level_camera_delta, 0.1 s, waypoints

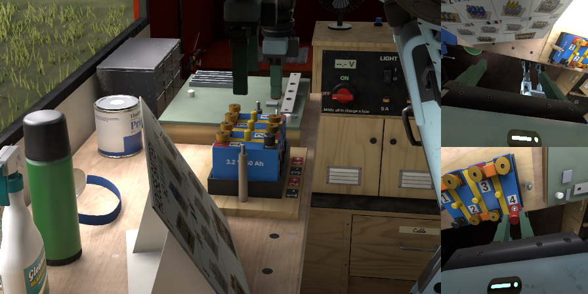R 111 486 1469, 0 100 0, 17 0 99, 21. L 34 324 1060, 0 100 0, 17 0 99, 110. Base. Camera 669, -1 39 92, 100 2 0

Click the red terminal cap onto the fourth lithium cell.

R500502500500501501479 L500500500500500500500 B500500500
